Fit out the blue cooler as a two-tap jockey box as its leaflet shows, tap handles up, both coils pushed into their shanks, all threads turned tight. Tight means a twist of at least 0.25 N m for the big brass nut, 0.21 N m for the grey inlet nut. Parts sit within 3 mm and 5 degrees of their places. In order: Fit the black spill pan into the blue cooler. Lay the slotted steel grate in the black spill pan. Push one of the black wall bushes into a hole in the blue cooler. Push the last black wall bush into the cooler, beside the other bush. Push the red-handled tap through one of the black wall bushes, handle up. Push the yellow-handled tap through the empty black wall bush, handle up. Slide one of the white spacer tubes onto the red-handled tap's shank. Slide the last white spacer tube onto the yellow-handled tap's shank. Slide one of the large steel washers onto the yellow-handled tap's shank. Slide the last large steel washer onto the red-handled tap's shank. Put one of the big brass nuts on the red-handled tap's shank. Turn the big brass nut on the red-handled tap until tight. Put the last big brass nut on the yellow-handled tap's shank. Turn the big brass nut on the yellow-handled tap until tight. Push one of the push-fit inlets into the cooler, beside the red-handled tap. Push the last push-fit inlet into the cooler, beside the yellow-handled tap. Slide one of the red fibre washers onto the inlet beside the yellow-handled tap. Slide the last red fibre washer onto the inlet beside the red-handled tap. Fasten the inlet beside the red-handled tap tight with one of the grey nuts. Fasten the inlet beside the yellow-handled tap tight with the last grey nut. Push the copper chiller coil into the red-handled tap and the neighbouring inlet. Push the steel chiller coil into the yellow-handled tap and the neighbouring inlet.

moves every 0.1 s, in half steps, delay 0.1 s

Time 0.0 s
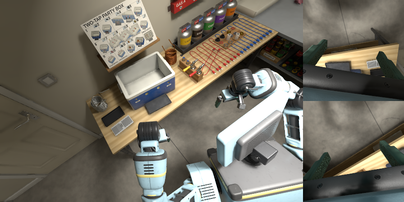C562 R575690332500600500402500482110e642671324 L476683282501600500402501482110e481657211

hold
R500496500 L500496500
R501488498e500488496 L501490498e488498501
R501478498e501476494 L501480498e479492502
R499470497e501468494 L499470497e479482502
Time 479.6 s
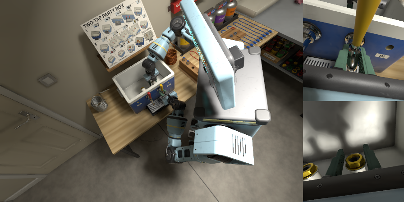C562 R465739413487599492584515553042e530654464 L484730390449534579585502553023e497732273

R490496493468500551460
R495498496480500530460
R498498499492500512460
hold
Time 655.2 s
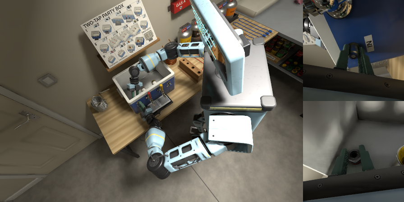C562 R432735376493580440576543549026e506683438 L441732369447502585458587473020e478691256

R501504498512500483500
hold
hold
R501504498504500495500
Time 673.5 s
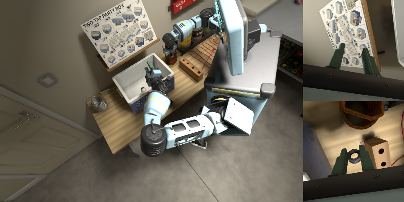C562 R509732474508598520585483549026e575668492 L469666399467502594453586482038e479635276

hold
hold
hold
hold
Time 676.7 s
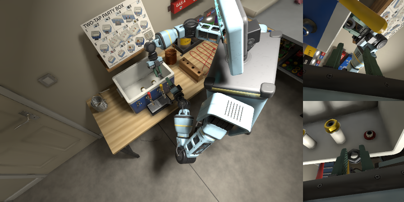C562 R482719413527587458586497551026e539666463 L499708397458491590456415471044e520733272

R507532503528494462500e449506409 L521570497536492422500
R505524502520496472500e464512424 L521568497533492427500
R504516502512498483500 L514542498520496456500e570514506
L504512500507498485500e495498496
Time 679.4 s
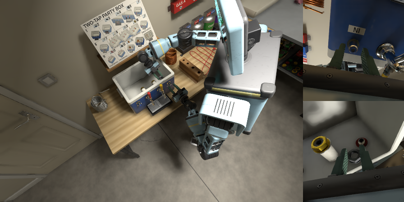C562 R483724414548584473581471551026e531667447 L501730403447500585415502447032e546743281

R501500498 L486498520
L492500512
hold
hold
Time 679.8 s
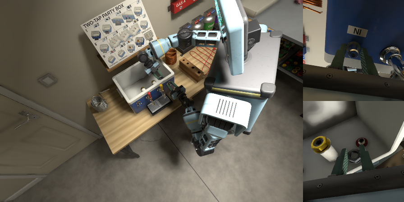C562 R483724414548584473581471551026e531667447 L499730406447501585415502447032e544743284

L500500500500500500468
hold
L500500500
hold
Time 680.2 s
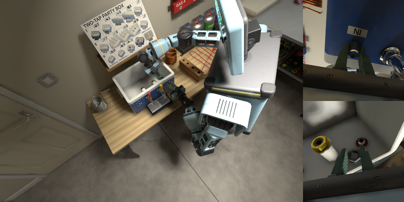C562 R483724414548584473581471551026e531667447 L499730406447501585415502447020e544743284

hold
hold
L500500500502500501500
L499500502
L498500505502500501500
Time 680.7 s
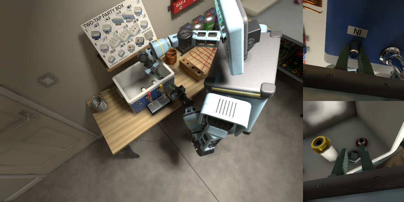C562 R483724414548584473581471551026e531667447 L499730406447500585415502447020e544744284

L494500508
L500500500
hold
hold
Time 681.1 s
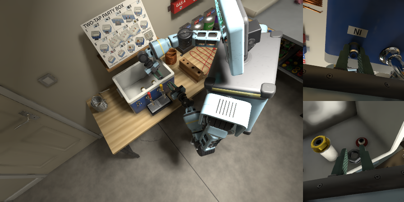C562 R483724414548584473581471551026e531667447 L499730406447499585415502447020e545744284

hold
hold
hold
R513514510
R525526518498500499500
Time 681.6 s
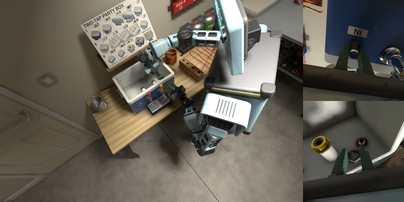C562 R484725415548584473581471551026e531668449 L499730406447499585415502447020e545744285

R531534523496502498500
R530530520
R524528511498500499500
R516520499
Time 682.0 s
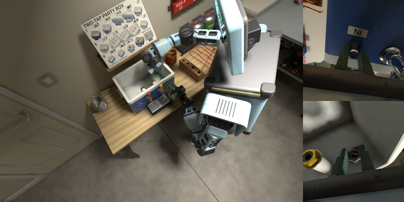C562 R490732418548583471581471551026e536671457 L499730406447500585415502447020e545744284

R509512495
hold
hold
R500500500
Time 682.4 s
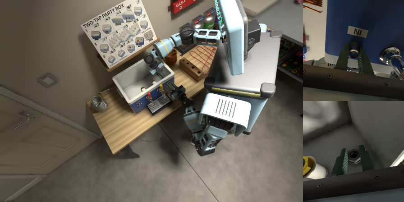C562 R491733418548583471581471551026e536672458 L499730406447500585415502447020e545744285

R501502498
R501506498504500502500
R502506496505500502500
R502506496
R504504495502500501500
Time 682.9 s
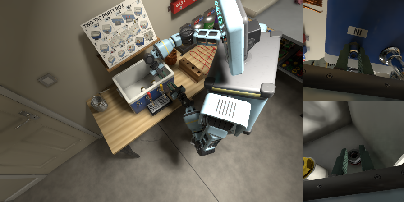C562 R492735417547584473581470551026e536672458 L499730406447499585415502447020e545744285

R505502494
R503500493
R503500493
R502500495500500500500
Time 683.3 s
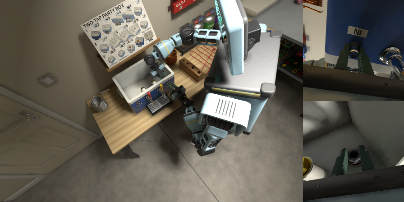C562 R492735416547584474581470551026e536672458 L499730406447499585415502447020e545744284

R500500500 L500500500
hold
hold
hold
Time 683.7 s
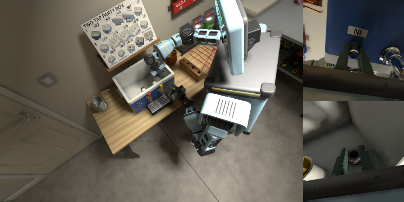C562 R492735416547584474581470551026e536672458 L499730406447499585415502447020e545744284

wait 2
L500500500486500520500
L498500499471500544500
L497498501460502563500
L497498501452502577500
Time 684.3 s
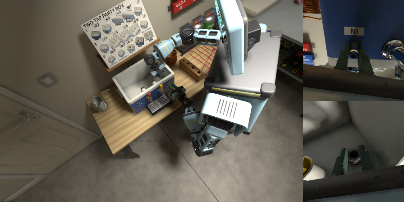C562 R492735416547584474581470550026e536672458 L499730406447499585422461451020e539742283

L497498501447500583500e425480492
L498498499447500583500
L496498498445502582500
R500500500502498501500 L496498500445502582500
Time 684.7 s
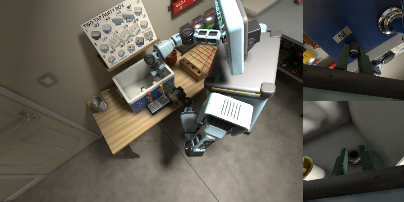C562 R492735416547584473581470550026e536672458 L500730406447499585458413473020e525738282

R500500500 L496498500445502582500
L496498500447500583500e443474505
L496498500447500583500
L494498499445500582500
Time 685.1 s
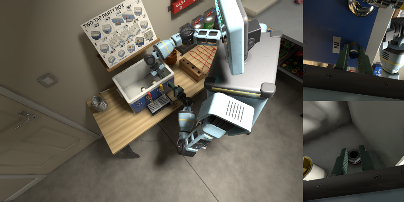C562 R492735416547584474581470551026e536672458 L500730406447499585519402511020e513733283

L494496499445500582500
L494496499445500582500e453472511
L494496499445498582500
L494496499445498582500
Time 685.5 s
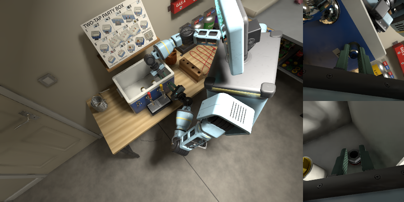C562 R493735416547584474581471551026e536672458 L500730406448499585574451545020e504728285

R501500498 L492496498445498582500e459472517
L492496498445498582500e459470518
L492494498447498583500e463472518
L491494500447496581500e469474521
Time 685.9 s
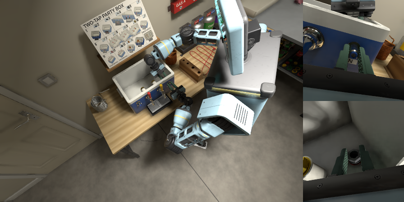C562 R493735416547584474581471551026e536672458 L500730406448499586585513551020e496722288

L491494500455496570500e474478519
L491494500464496554500
L492494498481496531500
hold
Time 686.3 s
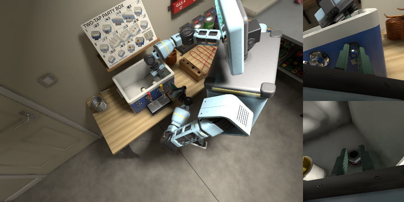C562 R492735416547584474581471551026e536672458 L500731406448500586570557542020e492719291

L492494498501496503500
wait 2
R500500500
R498500504
R498500505
R500500500 L500500500500500500500
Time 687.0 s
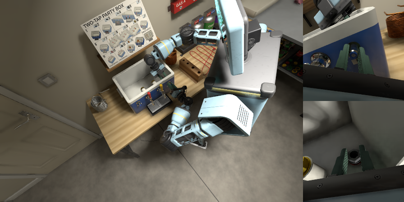C562 R492735416547584474581471551026e536672458 L500731406448500586570558542020e492718291

hold
hold
hold
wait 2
L498500499500500500510
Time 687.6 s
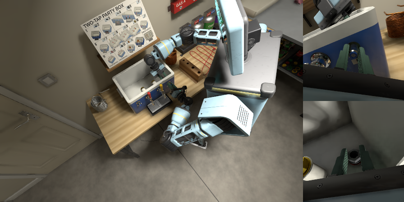C562 R493735416547584474581470551026e536672458 L500731406449500586570558542020e492718291

L500500500500500500509
hold
hold
L500500500502500496500
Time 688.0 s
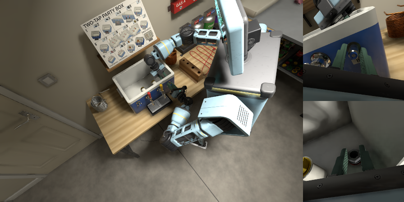C562 R493735416547584474581470551026e536672458 L500731406449500586570558542029e492718291

L500500500514500478500
L500500500529500456500
L501500498542500433500
L501500498550498419500e527524484
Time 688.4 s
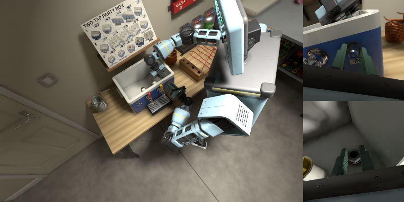C562 R493735416547584474581470551026e536672458 L500731406449500586581534548029e496721289

L501500498554498415500
L500500500557498414500
L500500500557498414500
L502502501555500413500e536522488
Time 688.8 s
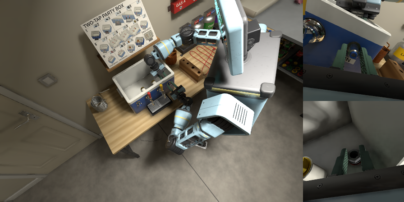C562 R493735416547584475581470551026e536672458 L500731406448500586578460547029e503728285

L502502501555500413500
L501500498555498413500
L501502498556498411500
L502500501556500411500e544524491
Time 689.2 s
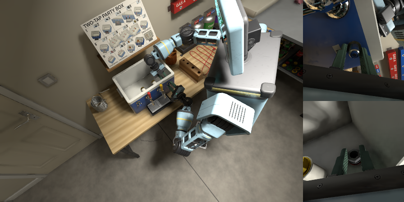C562 R493735416547584474581470551026e536672458 L500731406448500586524404514029e513733282

L502500501555500413500
L503500499555498413500
L503500499555498413500e556522497
L500502500555498413500
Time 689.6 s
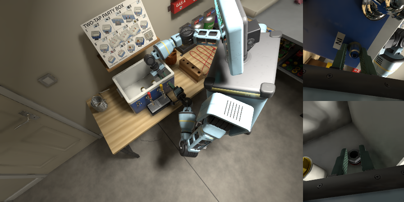C562 R493735416547584475581470551026e536672458 L500731406448500586467408480029e524738281

L500502500555498413500
L503502499553498412500
L503500499553498412500
L502500501555498413500e567514513
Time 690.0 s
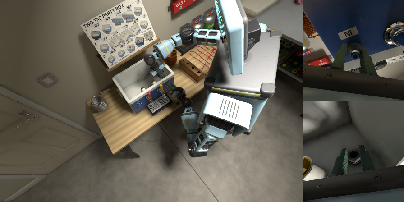C562 R493735416547584474581470551026e536672458 L500731406448500586421461453029e539742282

L502502501555498413500
L502502501555498413500
L502502501553498412500
L502500501552498414500
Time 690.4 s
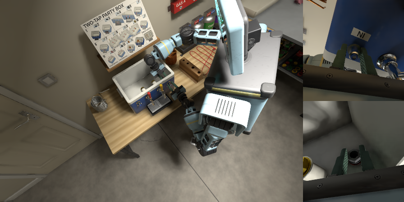C562 R493735416547584474581470551026e536672458 L500731406448500586424546454029e553744286

L502500501547498427500
L502500501534500445500
L500500500519500469500
hold
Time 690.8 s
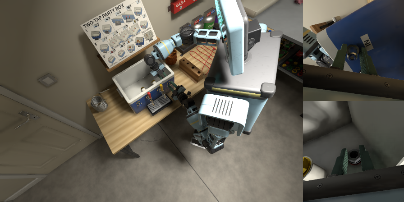C562 R493735416547584474581470551026e536672458 L500731406449500586450582470029e560744289

hold
L502500501500500500471
hold
L500500500
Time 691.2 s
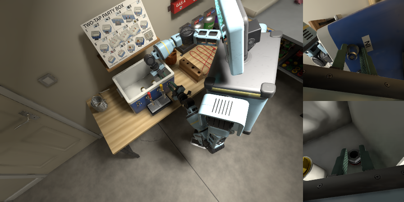C562 R493735416547584475581470551026e536672458 L500730406448500586452583471020e560744289

hold
L498500499498500505500
L498500499486500522500
R500498500498502499500 L498500499473500545500
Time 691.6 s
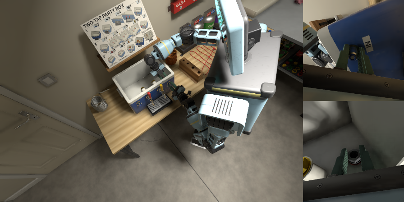C562 R493735416547585475581470551026e536672458 L500731406449500586449581470020e559744289

L498500499458502567500e459500484
L498498499450502581500e446498480
L500498500448502586500
L499496502448502589500e434490481
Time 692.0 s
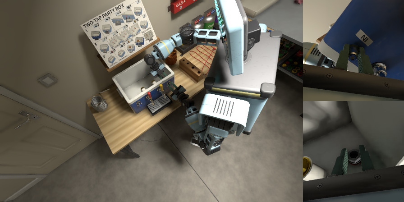C562 R493735416547584474581470551026e537672458 L500731406448501585417524449020e549744285

L501494503446504590500
R499500497 L501494503447504588500
L505494504447504588500
L506494505447504588500
